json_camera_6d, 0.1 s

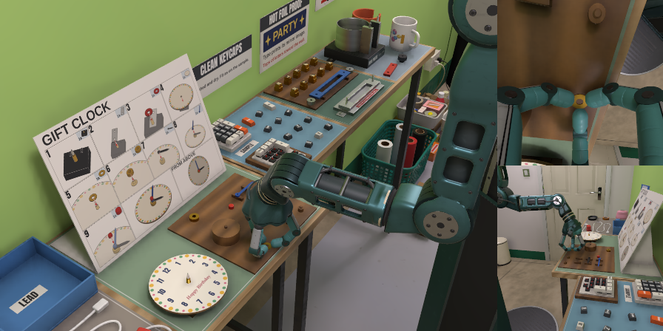R 38 170 1215, 0 81 59, 56 49 -67, 16, tips 0 -17 136, 14 8 136, -14 8 136. Base. Camera 852, 0 -81 -59
{"arm": {"position": [0.038, 0.170, 1.215], "rotation": [0.828, -0.332, 0.452, 0.561, 0.486, -0.670], "gripper": 0.016, "thumb": [0.000, -0.017, 0.136], "index": [0.014, 0.008, 0.136], "middle": [-0.014, 0.008, 0.136]}, "base": [0.000, 0.000, 0.000]}

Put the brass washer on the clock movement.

{"arm": {"position": [0.038, 0.171, 1.215], "rotation": [0.829, -0.331, 0.451, 0.560, 0.485, -0.672], "gripper": 0.010, "thumb": [0.000, -0.016, 0.136], "index": [0.011, 0.007, 0.136], "middle": [-0.011, 0.007, 0.136]}, "base": [0.000, 0.000, 0.001]}
